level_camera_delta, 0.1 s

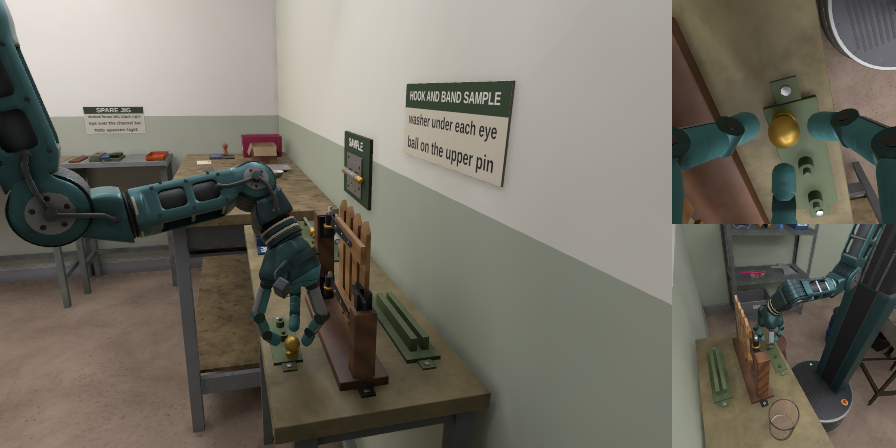R -69 376 642, 0 100 0, -85 0 52, 39, tips 0 -28 152, 24 14 153, -24 14 152. Camera 1277, 0 29 96, 100 -1 0

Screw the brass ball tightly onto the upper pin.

R500511500500500500501t500500500i500500500m500501500
